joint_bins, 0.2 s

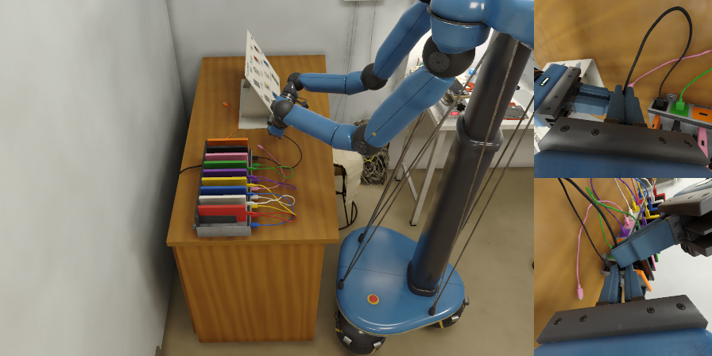R joints 14 16 63 61 -80 -8, 570 -142 879, 29 82 -50, 15 48 87, 11. L joints -28 20 71 24 -66 13, 544 -123 880, 19 -53 -83, 23 85 -48, 6. Torso joints 762. Base. Camera 291 1222 1915, 16 -71 -68, -98 -20 -1

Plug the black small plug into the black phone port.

128 128 128 128 129 127 63 128 128 128 128 128 128 0 128 128 128 128
